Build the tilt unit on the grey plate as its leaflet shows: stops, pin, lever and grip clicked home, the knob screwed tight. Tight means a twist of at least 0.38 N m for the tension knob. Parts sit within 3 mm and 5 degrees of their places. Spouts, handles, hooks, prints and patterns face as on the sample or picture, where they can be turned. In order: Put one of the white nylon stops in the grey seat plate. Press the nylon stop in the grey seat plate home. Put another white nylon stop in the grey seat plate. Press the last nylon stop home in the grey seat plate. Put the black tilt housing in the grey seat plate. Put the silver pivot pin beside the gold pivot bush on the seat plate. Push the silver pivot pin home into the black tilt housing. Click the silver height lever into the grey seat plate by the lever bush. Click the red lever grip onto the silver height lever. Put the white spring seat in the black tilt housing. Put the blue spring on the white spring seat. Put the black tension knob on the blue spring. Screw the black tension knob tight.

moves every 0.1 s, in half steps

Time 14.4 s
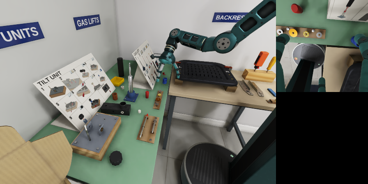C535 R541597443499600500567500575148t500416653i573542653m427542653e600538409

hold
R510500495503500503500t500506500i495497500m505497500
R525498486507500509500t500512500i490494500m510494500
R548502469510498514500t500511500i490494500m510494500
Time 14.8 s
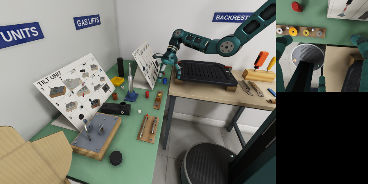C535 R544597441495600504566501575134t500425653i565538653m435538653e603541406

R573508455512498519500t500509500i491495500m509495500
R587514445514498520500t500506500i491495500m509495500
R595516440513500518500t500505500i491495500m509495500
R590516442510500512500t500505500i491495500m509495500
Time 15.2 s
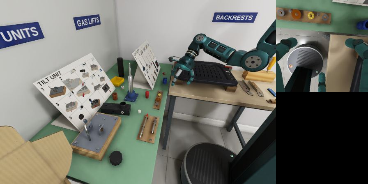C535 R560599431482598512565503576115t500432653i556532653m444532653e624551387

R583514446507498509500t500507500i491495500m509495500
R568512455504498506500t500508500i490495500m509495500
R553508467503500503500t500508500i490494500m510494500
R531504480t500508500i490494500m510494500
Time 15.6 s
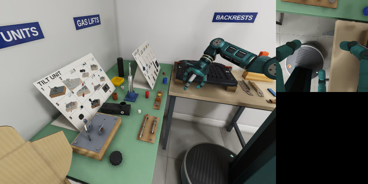C535 R575602421476596516565503576093t500441653i545526653m454526653e637552371

R512502492t500508500i490494500m510494500
R503502499500500500500t500508500i490494500m510494500
Rt500508500i489494500m511494500
Rt500511500i489494500m511494500
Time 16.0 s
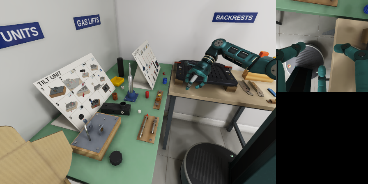C535 R577602420476596516565503576064t500452653i532518653m468518653e638552369

Rt500512500i489493500m511493500
Rt500513500i495497500m505497500
Rt500513499i494497499m506497499 B500500501
Rt500513499 B500500508
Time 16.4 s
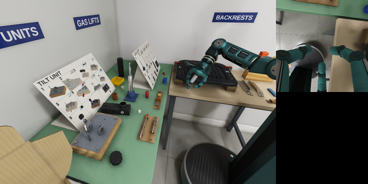C535 R577602420476596516565503576041t500468653i523513653m476514653e638552369

Rt500504499i493496498m508496498 B500500521
R498500499t500512495i481489491m519489491 B500500537
Rt500503500i500500501m500500501 B500500551
R499500497t500507498i494497497m506497497 B500500561
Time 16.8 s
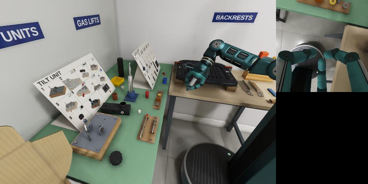C535 R572602412475596514557503582016t500478650i512507648m488507648e638552368

Rt500496503i510506504m490506504 B500500568
Rt500498502i506504502 B500500571
Rm493504503 B500500571
B500500568
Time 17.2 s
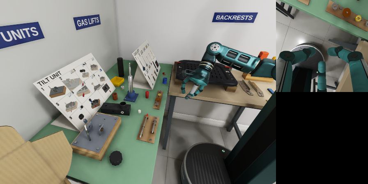C535 R564602395472596508539503592031t500475652i520512652m480512652e638552365

B500500561
B500500551
B500500538
B500500524
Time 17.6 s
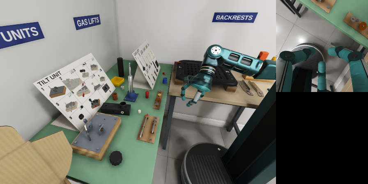C535 R560602379471596504523503597032t500475653i521512652m479512652e638552363

B501500508
R501500503 B508500498
B520500494
B534500492
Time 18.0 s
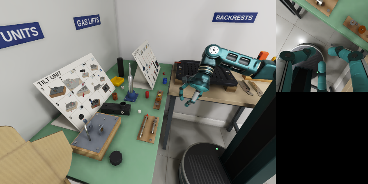C535 R556601380471596504523503597032t500475653i521512652m479512652e634552363

B546500489
B554499487
B560499486
B562499487
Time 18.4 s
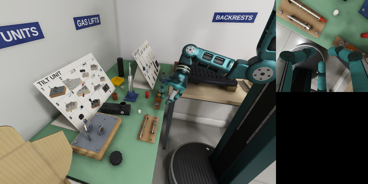C535 R531602385472596505527503596032t500475653i521512652m479512652e612552364

B561499488
B556499488
B548499490
B538500492
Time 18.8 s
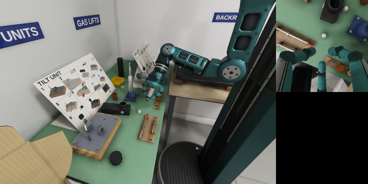C535 R508602390472596506530503595032t500475653i521512652m479512652e587552367

R504498500 B527500495
B513500497
hold
B500500499
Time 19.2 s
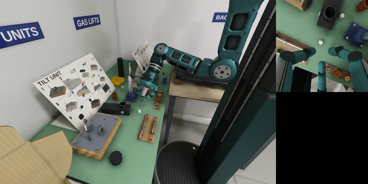C535 R504602392472596506531503595032t500475653i521512652m479512652e580552368

B501500499
B503500499
B504500499
B505500499
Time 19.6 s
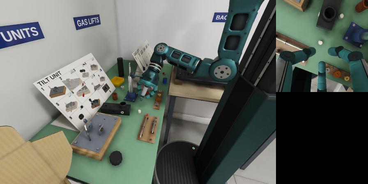C535 R503602392472596506531503595032t500475653i521512652m479512652e579552368

B506500499
B507500499
B507500499
B508500498
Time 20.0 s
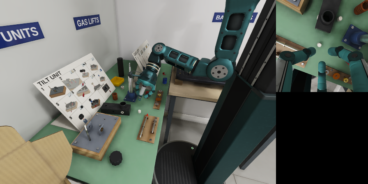C535 R500602393472596506531503595032t500475653i521512652m479512652e576552369

B509500498
B509500498
B509500498
B510500498
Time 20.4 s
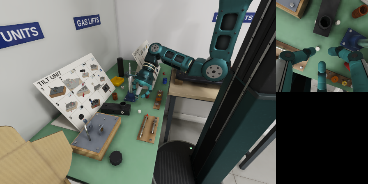C535 R496602394472596506532503595032t500475653i521512652m479512652e572552369

B510500497
B510500497
B511500498
B511500498
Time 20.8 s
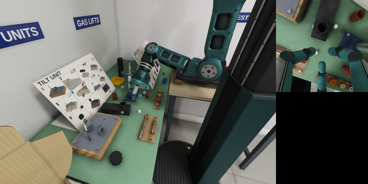C535 R492602395472596506532503595032t500475653i521512652m479512652e568552370

B511500498
B511500497
B511500497
B510500498
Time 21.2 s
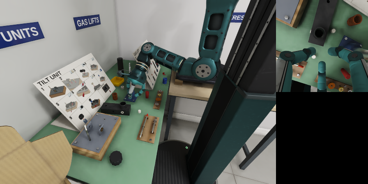C535 R487602396472596507533503594032t500475653i521512652m479512652e563552371

B510500498
B510500498
B509500498
B508500498
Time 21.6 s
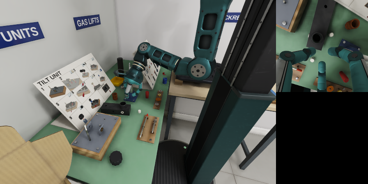C535 R483602397472596507534503594032t500475653i521512652m479512652e559552371

B508500498
B508500498
B507500499
B506500499
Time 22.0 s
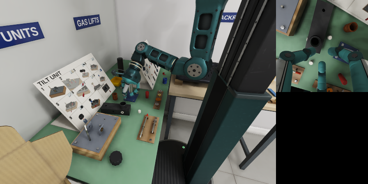C535 R481602398472596507534503594032t500475653i521512652m479512652e556552372

B505500499
B504500499
B503500499
hold
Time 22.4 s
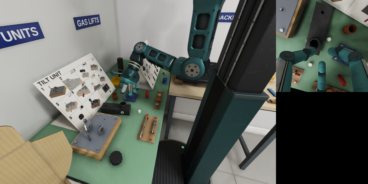C535 R479602399472596507534503594032t500475653i521512652m479512652e554552372

B501500500
hold
hold
hold
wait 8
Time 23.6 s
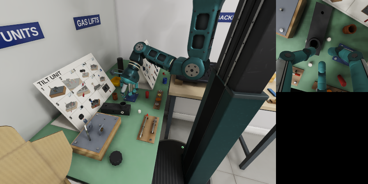C535 R479602399472596507534503594032t500475653i521512652m479512652e554552372

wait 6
R503502499
R515514495500500496500
R531528490498500493500
R548542486499500487500
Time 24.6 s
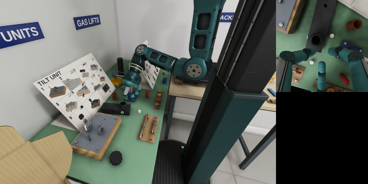C535 R483606397476597506535503594032t500475653i521512652m479512652e555552371

R560552482496500481500
R560556482494498476500
R553556484493498474500
R537550488494498476500
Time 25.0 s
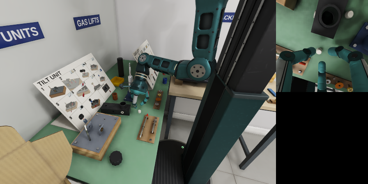C535 R496618394493600502534501594032t500475653i521512652m479512652e558551369

R520540493494498481500
R508522497496500488500
R503506499
hold
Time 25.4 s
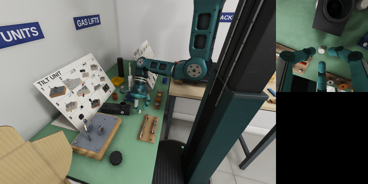C535 R498623393500600500534500594032t500475653i521512652m479512652e555552371

hold
R500510500
R500522500502498501500
R500528500
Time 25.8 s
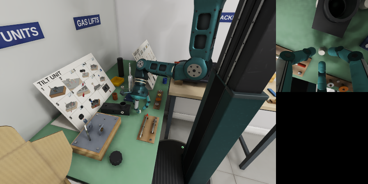C535 R498625393500600500533500594032t500475653i521512652m479512652e555552371

R500526500t500503500i498499500m502499500
R500518500t500505500i496498500m504497500
R500510500t500505500
Rt500505500i496498500m504497500
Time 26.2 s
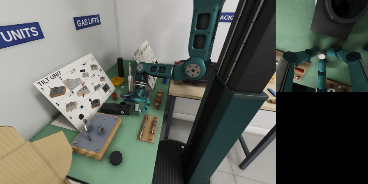C535 R498629393500600501533500594024t500480653i518510652m482510653e555552372

Rt500505500i496498500m505497500
Rt500505500i496498500
Rt500505500i496498500m505497500
Rt500505500i496498500m505497500
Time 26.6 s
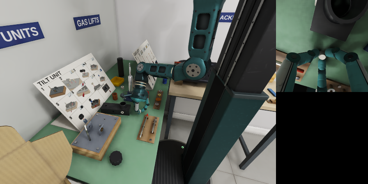C535 R498629393500600501533500594015t500485653i515509653m486508653e555552372

Rt500502499i498499499m503498499
Rt500505497i493496496m507496496
Rt500508495i489494493m511494493
R498498499t500509495
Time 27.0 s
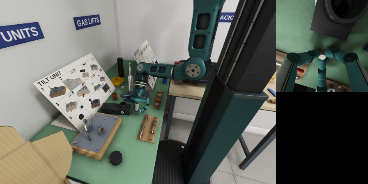C535 R498629393500600501533499594013t500486652i514508652m488507652e555552372

R499486497501494503500
R501472496505484504500
R503472493510466508500
R500478489513452511500
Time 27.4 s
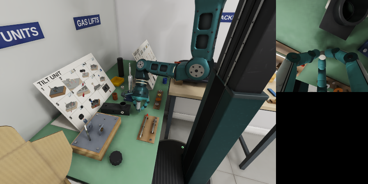C535 R498624392495600505515496599013t500486652i514508652m488507652e557552370

R497480486517442513500
R493482485518438513500
R489484483517436513500
R487484482515436512500
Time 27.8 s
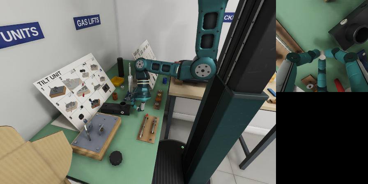C535 R496620388480597512470482594013t500486652i514508652m488507652e561551370

R486484482515438512500
R482484480515438510500
R479486481515436510500
R477488483516436508500
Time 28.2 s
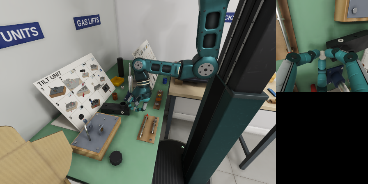C535 R491617384467594511433469567013t500486652i514508652m488507652e562551373

R475488482516436508500
R472488483516436508500
R470490482515436506500
R469490480516436504500
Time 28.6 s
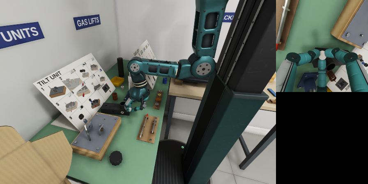C535 R485614380459591504412459525013t500486652i514508652m488507652e560551376

R469492480516436504500
R467492481516436504500
R467490481516436502500
R465490480516436502500
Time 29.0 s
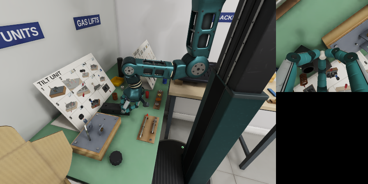C535 R479612376457590495412457482013t500486652i514508652m488507652e554552377

R465492480517436500500
R465492480518436498500
R465494478516436497500
R464496478516436497500
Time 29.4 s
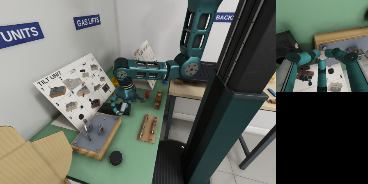C535 R471611372462592487431463438013t500486652i514508652m488507652e546552377

R464496478519436496500
R462496477519436494500
R462498475517436494500
R464502476517436494500
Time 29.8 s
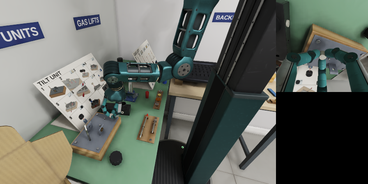C535 R463610366473595484468475409013t500486652i514508652m488507652e537552375

R464502476518436492500
R464502476519438490500
R466504477519438490500
R468506477519438488500
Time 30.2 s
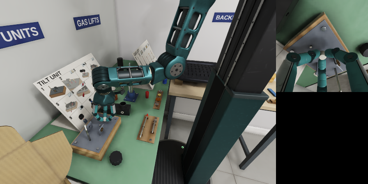C535 R456611361487598488513489401013t500486652i514508652m488507652e528550371

R471508476519442488500
R474508479517446489500
R480506484514458492500
R487504489510470495500
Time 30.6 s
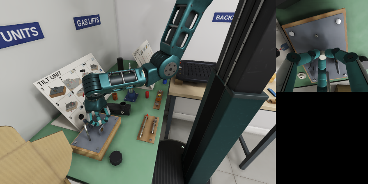C535 R450613357499600499552500415013t500486652i514508652m488507652e521548367

R494502493505484498500
hold
hold
Ri490493495m511495494
hold
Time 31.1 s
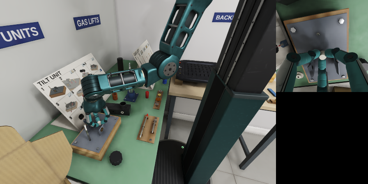C535 R450613356500600501556501417013t500486652i514508652m488507652e520547366

R499504502
R497510503
R497510503
R499510502
